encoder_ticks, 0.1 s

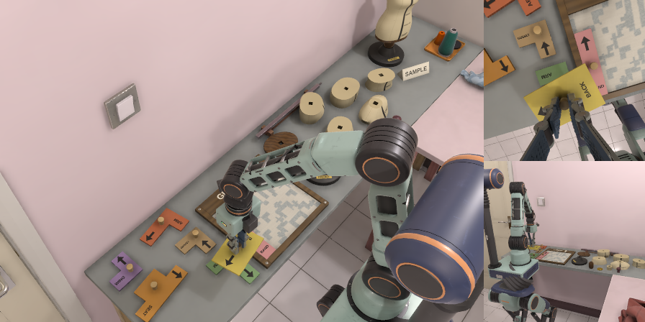R joints -12 10 6 125 0 45 23, 382 112 124, 0 1 -100, -9 -100 -1, 15. Torso joints 280. Base. Camera -40 602 1284, 40 -48 -78, -76 -65 0
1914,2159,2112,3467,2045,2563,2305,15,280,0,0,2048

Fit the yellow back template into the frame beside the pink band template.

1922,2153,2071,3475,2051,2565,2458,0,280,0,0,2048
